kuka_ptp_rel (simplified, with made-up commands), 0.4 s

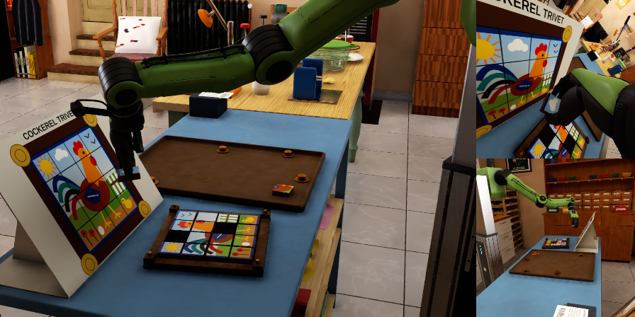R joints 33 39 49 -100 97, 436 -582 172, -4 12 -99, -58 -81 -7, 40, tips 15 19 124, 24 73 125, 6 73 126, -10 43 56. Torso joints 865. Base. Camera 1067 254 605, -70 -61 -37, -65 76 1

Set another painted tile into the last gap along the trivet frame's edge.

PTP_REL {A1 -8.60, A2 -6.53, A3 3.46, A4 -1.84, A5 22.57}
GRIP(25.3)
